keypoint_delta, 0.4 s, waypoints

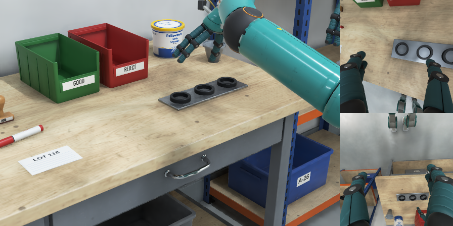R 443 404 1320, 0 100 0, -77 0 -64, 126, tips 0 -75 146, 12 74 147, -12 74 147. L 79 512 1447, -47 88 10, 65 27 71, 126, tips 0 76 145, 12 -74 147, -12 -74 147. Camera 659, 0 43 90, 100 -1 0

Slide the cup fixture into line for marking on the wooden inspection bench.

L506485483503502498502502498t500500500
